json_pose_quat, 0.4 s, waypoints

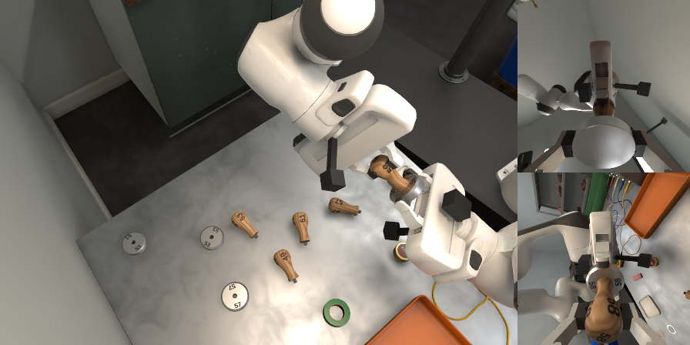R 481 92 281, -20 87 -44, 30 -37 -88, 33. L 470 143 255, 20 -88 44, 92 32 23, 57. Camera 823 163 796, -33 -34 -88, -71 70 0
{"right": {"position": [0.481, 0.092, 0.281], "rotation": [0.528, -0.829, -0.183, 0.005], "gripper": 0.033}, "left": {"position": [0.470, 0.143, 0.255], "rotation": [0.727, 0.382, 0.367, -0.438], "gripper": 0.057}}

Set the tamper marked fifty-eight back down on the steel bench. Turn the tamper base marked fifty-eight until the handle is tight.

{"right": {"position": [0.481, 0.092, 0.283], "rotation": [0.525, -0.843, -0.099, 0.063], "gripper": 0.023}, "left": {"rotation": [0.795, 0.446, 0.291, -0.291], "gripper": 0.047}}
